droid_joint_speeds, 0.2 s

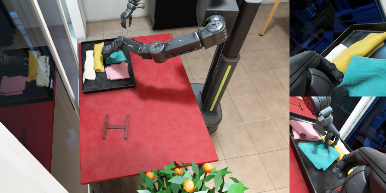R joints 63 54 -75 87 107 -39 -30, 571 -192 117, 1 27 -96, 67 72 21, 30, tips 12 18 104, 20 61 105, 5 61 105, -9 34 56, -18 33 50. L joints 66 10 -88 52 30 -40 69, 696 21 31, 17 -11 -98, -98 4 -18, 0, tips 12 -31 104, 20 -44 105, 6 -44 105, -8 -35 50, -18 -34 44. Torso joints 702. Base. Camera 398 1180 1161, 2 -59 -81, -100 -4 1

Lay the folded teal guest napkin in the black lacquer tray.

[0.00, 0.00, 0.00, 0.00, 0.00, 0.00, 0.00, 0.64, 0.000, 0.000, 0.000, 0.000, 0.000, 0.000, 0.000, 0.000, 0.000, 0.000, 0.000, 0.000, 0.000, 0.000, 0.000, -0.04, -0.01, 0.01, -0.04, -0.30, 0.10, 0.18, 0.76, 0.000, 0.019, 0.003, -0.003, -0.024, 0.001, -0.003, -0.023, 0.000, 0.000, 0.003, 0.018, -0.002, 0.001, 0.005, 0.000, 0.000, 0.000, 0.00]
